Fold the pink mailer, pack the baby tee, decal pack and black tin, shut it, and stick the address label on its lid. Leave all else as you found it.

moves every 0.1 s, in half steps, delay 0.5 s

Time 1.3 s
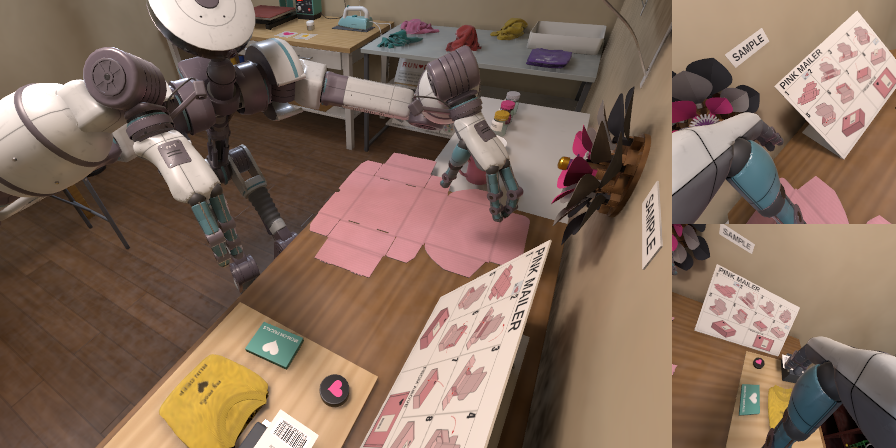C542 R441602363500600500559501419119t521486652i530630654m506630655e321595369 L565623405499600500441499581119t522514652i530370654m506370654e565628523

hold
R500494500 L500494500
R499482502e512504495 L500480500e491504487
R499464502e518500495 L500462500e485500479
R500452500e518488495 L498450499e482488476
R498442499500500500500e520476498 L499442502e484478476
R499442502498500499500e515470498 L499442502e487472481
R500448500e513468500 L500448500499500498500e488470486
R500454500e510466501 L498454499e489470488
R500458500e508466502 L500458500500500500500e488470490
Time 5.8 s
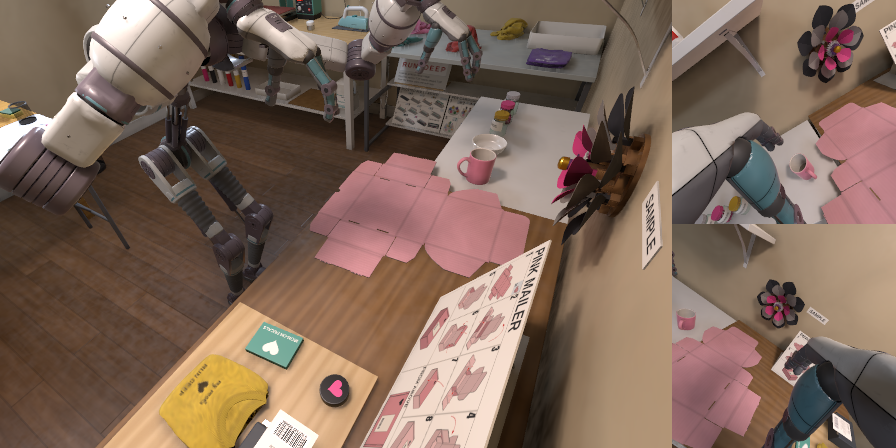C542 R477575423500600500588500453119t521486652i530630654m506630655e373579379 L571596514499600500412499547119t522514652i530370654m506370654e516615607

R503504505504498501500
R506508508506496500500
R509510511508494500500e498502499
R512512516510494501500
R515512521514494502500e504498501
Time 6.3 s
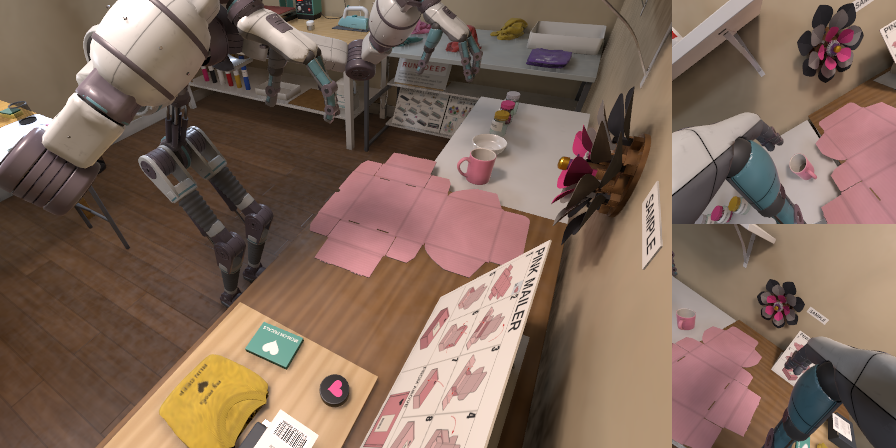C542 R477575423500600500588500453119t521486652i530630654m506630655e373579379 L571596514499600500412499547119t522514652i530370654m506370654e516615607

R515516525518492501500e498506499
R517520528521490500500e498504501
R518522530523490501500e500510500
R521518535527490502500e504504501
R521518540531490501500e502510501
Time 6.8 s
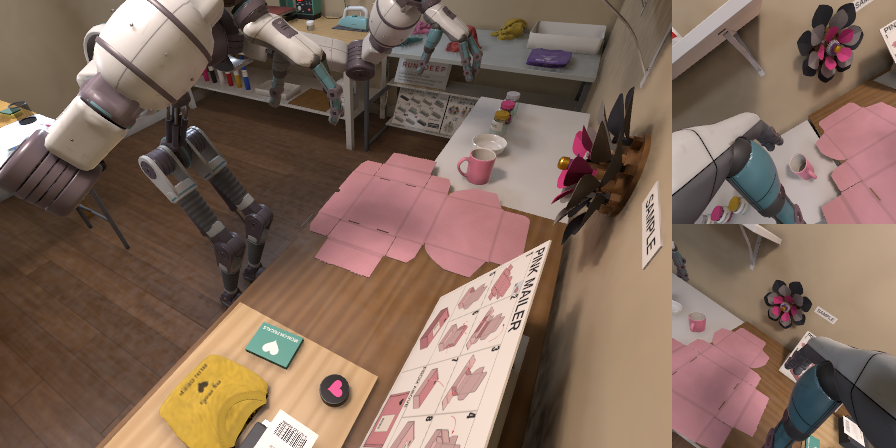C542 R479577426499600507590504457119t521486652i530630654m506630655e373580379 L571596514499600500412499547119t522514652i530370654m506370654e516615607

R525514543534490500500e500510500
R524514545537492501500e500512500
R526510545540492499500e498514499
R528506546544494499500e498512499
R529502544548496500500e498514499
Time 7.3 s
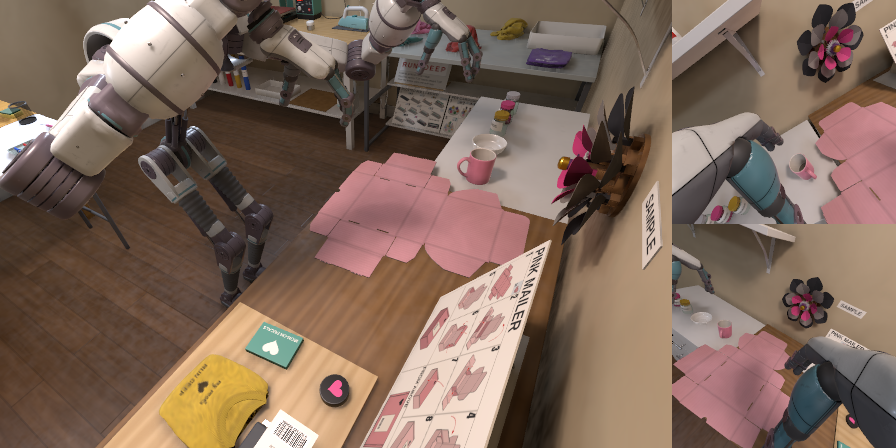C542 R484582435495596527593514466119t521486652i530630654m506630655e374581379 L571596514499600500412499547119t522514652i530370654m506370654e516615607

R532494541552498501500e499514502
R535486536554502500500e499516502
R541482529557506498500e498516501
R544482520560510501500e500520500
R552472507562512502500e499520502
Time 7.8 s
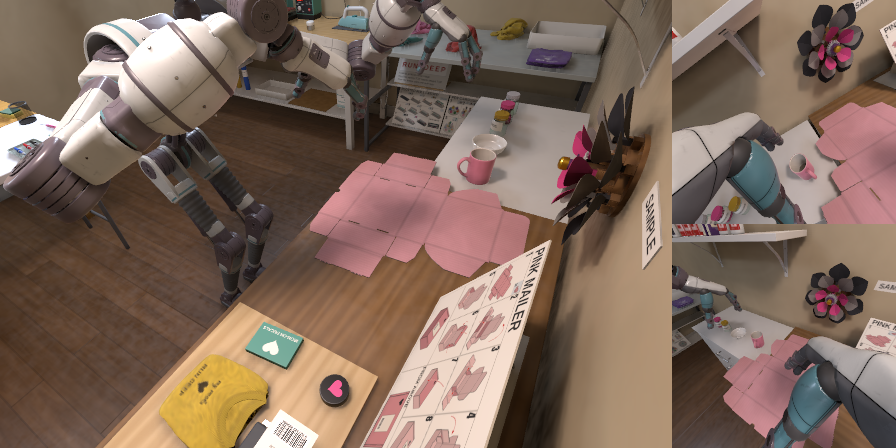C542 R489584447492584553595522478119t521486652i530630654m506630655e375584379 L571596514499600500412499547119t522514652i530370654m506370654e516615607

R559472493564516503500e499520502
R565468478566522503500e498518501
R570476461567528506500e498522501
R576478441567532506500e498520501
R581488420567538508500e499518502
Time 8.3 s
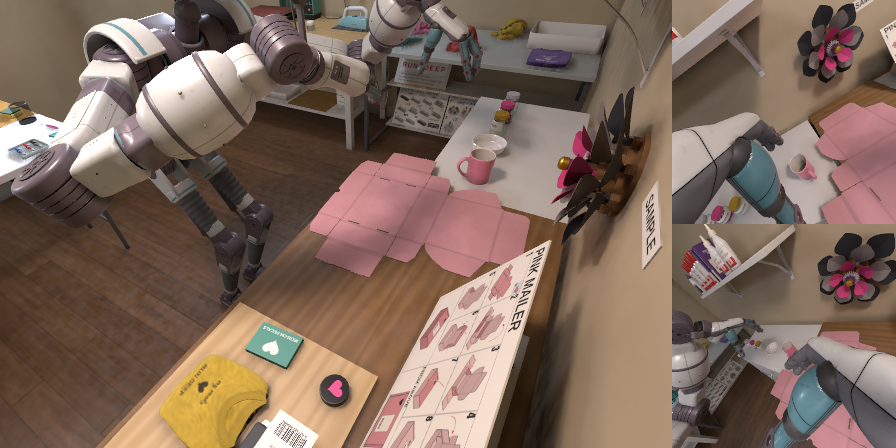C542 R500578457494546589594532490119t521486652i530630654m506630655e376587379 L571596514499600500412499547119t522514652i530370654m506370654e516615607

R585504398567542512500e499520502
R587518378569546514500e497524503
R584538358568550518500e499524504
R579562348565554521500e499522504
R569580366558554522500e505518504
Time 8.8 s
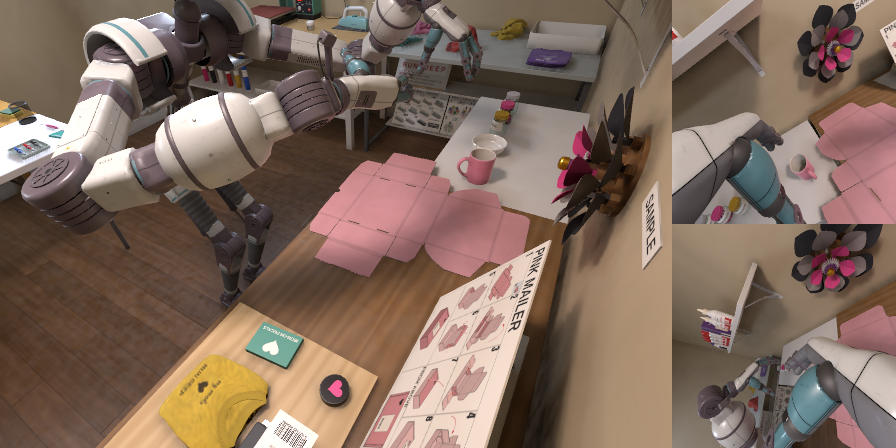C542 R519569449514491599591541491119t521486652i530630654m506630655e377592380 L571596514499600500412499547119t522514652i530370654m506370654e516615607

R562586420546550520500
R552580480535542521500
R543572515528536519500
R536572527524534518500
R525580526524534518500
